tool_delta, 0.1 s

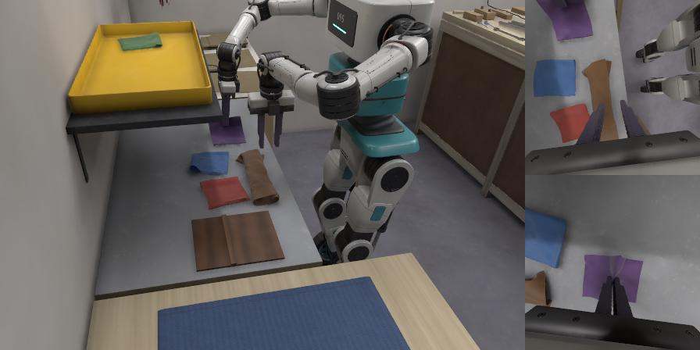R -130 699 1381, -7 100 -1, -19 0 98, 5. L 29 634 1113, -1 100 8, 98 0 21, 37. Base. Camera 756, 1 56 83, 100 -1 0

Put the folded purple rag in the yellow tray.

R499500478500500500499 L500500500 B500500500
